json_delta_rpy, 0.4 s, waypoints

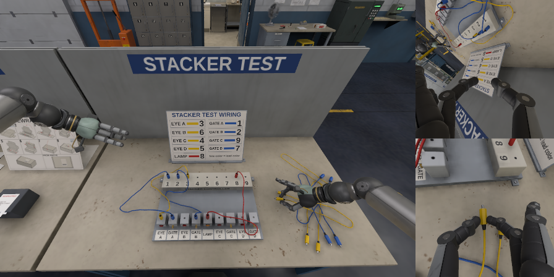R 468 -351 58, 26 57 -78, 97 -13 23, 9, tips 0 -16 145, 23 84 143, 0 10 146, -23 87 140. L 615 364 314, 22 -72 -65, 61 62 -49, 23, tips 0 21 145, 23 -102 129, 0 -19 147, -23 -99 133. Base. Head 0 45. Camera 136 0 790, 70 0 -71, 0 -100 0

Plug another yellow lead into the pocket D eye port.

{"right": {"position": {"x": -9.5, "y": 21.9, "z": 17.2}, "rotation": {"roll": -6.0, "pitch": -12.0, "yaw": 12.7}, "grip": 0.00, "thumb": {"thumb_x": 0.0, "thumb_y": 7.4, "thumb_z": -2.5}, "index": {"index_x": 0.0, "index_y": 4.4, "index_z": -3.7}, "middle": {"middle_x": 0.0, "middle_y": -8.9, "middle_z": -3.6}, "ring": {"ring_x": 0.0, "ring_y": -7.0, "ring_z": 4.0}}, "left": {"position": {"x": 0.0, "y": -0.3, "z": 0.0}, "thumb": {"thumb_x": 0.0, "thumb_y": -0.1, "thumb_z": -0.1}, "index": {"index_x": 0.0, "index_y": 0.2, "index_z": 0.4}, "middle": {"middle_x": 0.0, "middle_y": -0.1, "middle_z": 0.0}, "ring": {"ring_x": 0.0, "ring_y": -3.4, "ring_z": -3.4}}, "base": {"forward": 0.1, "left": 0.2, "turn_left": 0.0}}
